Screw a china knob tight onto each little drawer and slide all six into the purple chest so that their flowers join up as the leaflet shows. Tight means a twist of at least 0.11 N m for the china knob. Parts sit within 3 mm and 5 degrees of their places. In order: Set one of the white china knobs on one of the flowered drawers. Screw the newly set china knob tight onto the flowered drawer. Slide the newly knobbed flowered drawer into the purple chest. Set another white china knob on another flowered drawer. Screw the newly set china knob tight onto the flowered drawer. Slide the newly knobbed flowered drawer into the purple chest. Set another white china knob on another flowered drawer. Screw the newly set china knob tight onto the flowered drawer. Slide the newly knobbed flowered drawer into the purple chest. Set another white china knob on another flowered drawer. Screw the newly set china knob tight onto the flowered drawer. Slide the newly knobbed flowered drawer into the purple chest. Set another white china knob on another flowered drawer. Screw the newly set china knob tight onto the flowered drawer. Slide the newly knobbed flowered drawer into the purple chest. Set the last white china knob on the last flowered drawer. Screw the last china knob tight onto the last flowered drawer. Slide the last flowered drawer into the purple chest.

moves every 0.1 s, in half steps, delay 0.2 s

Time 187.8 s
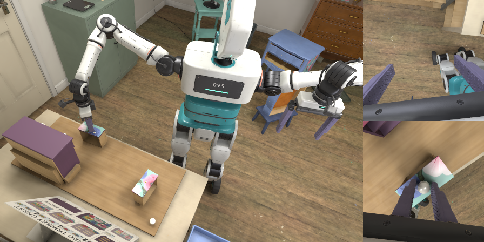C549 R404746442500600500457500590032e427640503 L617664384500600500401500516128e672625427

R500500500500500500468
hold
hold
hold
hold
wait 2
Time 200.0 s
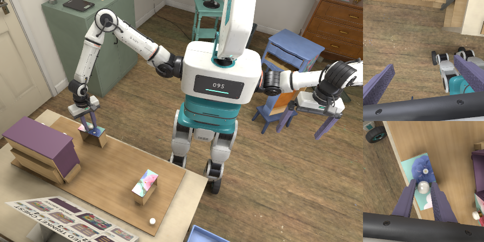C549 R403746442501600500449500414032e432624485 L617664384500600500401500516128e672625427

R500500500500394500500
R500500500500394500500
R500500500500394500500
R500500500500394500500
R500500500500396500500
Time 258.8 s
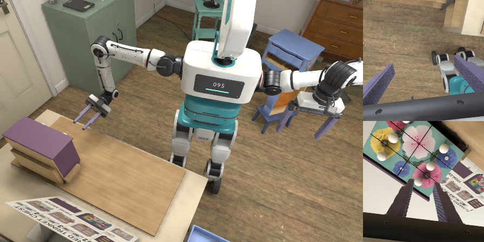C549 R391738438458501409580547464042e420662494 L617664384500600500401500516128e672625427

done
